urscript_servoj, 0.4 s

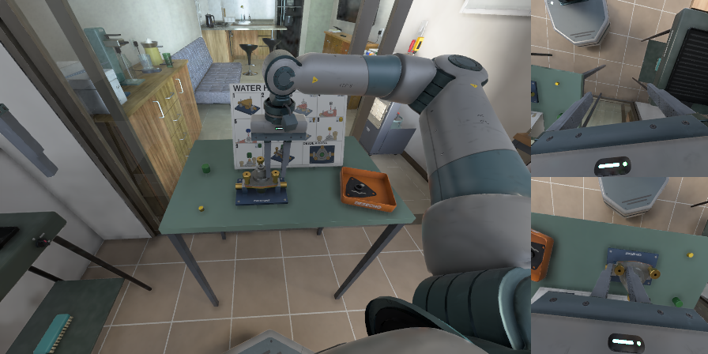R joints 106 47 -92 120 -75 93 -86, 504 -215 107, 0 0 -100, 35 94 0, 32. L joints 131 50 -109 103 117 -97 50, 542 315 236, 0 0 -100, 0 100 0, 128. Torso joints 577. Camera 132 -31 468, 68 -28 -68, -38 -93 0
servoj([1.8546, 0.8174, -1.5985, 2.0969, -1.3161, 1.6227, -1.5011]) # right
rq_move(191) # right
servoj([2.2861, 0.8783, -1.9095, 1.7939, 2.0492, -1.6978, 0.8688]) # left
rq_move(0) # left
set_torso([0.577])

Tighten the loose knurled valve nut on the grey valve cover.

servoj([1.8175, 0.8166, -1.5500, 2.1017, -1.3314, 1.6533, -2.0051]) # right
rq_move(255) # right
servoj([2.2859, 0.8787, -1.9097, 1.7948, 2.0487, -1.6974, 0.8691]) # left
